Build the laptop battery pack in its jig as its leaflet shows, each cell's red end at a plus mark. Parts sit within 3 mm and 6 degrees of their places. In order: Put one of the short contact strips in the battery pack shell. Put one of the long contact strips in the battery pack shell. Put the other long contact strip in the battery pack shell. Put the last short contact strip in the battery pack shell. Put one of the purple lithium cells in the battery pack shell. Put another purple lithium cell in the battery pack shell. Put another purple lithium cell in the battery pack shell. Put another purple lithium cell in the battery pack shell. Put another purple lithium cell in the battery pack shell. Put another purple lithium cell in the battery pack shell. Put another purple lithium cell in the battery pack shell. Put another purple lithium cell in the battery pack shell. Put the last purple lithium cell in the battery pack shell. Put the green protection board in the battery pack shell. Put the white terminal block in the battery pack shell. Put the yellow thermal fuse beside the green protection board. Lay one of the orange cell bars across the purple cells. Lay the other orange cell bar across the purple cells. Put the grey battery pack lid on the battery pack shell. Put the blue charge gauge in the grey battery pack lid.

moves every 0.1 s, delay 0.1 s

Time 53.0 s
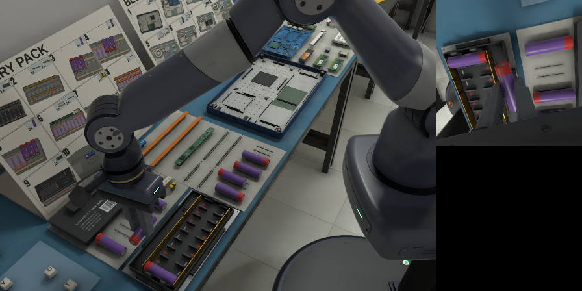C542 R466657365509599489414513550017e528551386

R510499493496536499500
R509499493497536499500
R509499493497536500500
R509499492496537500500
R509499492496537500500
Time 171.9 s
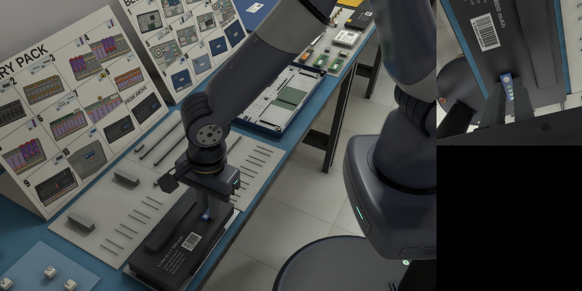C542 R495662379500600501415500552013e544536390

hold
hold
hold
R500500500
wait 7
R501500500500500500515
R501500500500500500509
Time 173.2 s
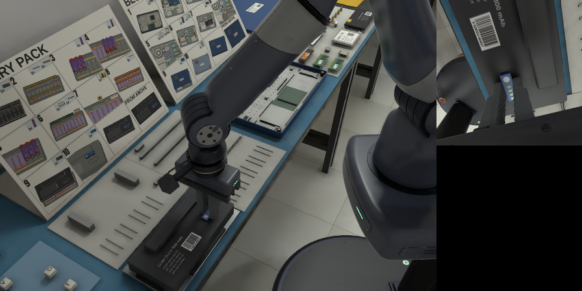C542 R495663379500600501415500552013e544536390

R500499501
R501497501
R502493501
R502485501
R502475501499500500538
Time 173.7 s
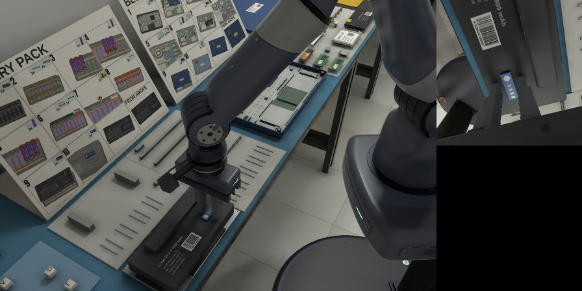C542 R495662379500600501415500552022e545535390

R504466500
R508460498
R510462495
R510469494
R507478495
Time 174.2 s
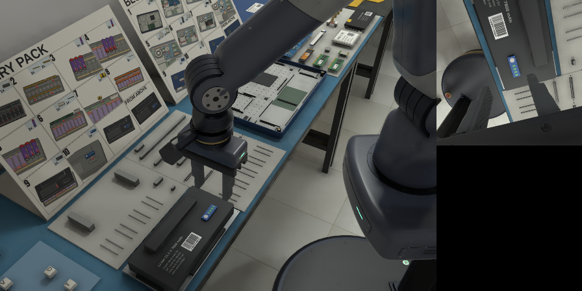C542 R498644378500600500415500552053e558527392

R504485497500500500500
R502491499
R502494500
hold
R501499500
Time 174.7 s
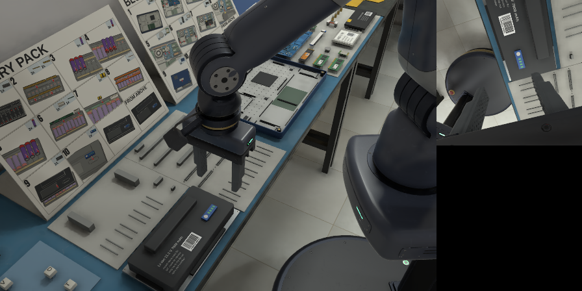C542 R500636377500600500415500552060e565525393

hold
hold
hold
hold
R500500501
